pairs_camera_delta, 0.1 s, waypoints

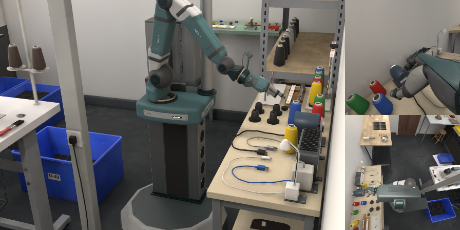R 421 -89 1764, 84 38 39, 23 39 -89, 42, tips 15 8 125, 15 86 125, 6 44 75. Base. Camera 1612, -4 -91 -41

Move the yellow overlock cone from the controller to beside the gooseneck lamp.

position x=-21 y=+61 z=-49 rotation rx=+0.4 ry=+7.0 rz=+3.2 grip=+1 thumb thumb_x=+0 thumb_y=+0 thumb_z=-1 index index_x=+0 index_y=+0 index_z=+0 middle middle_x=+0 middle_y=+0 middle_z=+0 | base forward=+0 left=+0 turn_left=+0.0
